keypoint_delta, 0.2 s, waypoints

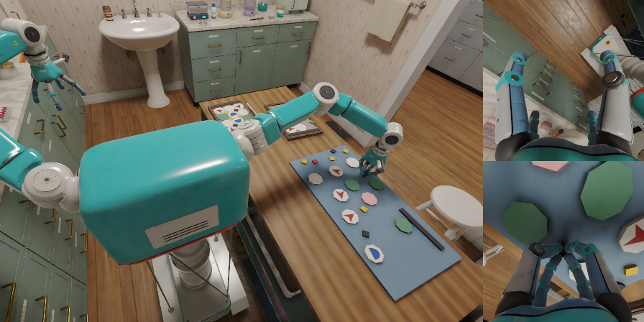R 583 734 640, -1 100 -1, -49 0 87, 9, tips 0 -11 123, 11 0 123, 0 11 123, -13 0 123. L -630 494 736, 0 100 0, 91 0 41, 126, tips 0 73 123, 73 0 123, 0 -73 123, -73 0 123. Base. Camera 768, 4 74 68, 100 -6 0

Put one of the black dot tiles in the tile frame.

R489481513496500506504501490t500509495i486500491m500484491r517500491 L500500500 B500500500
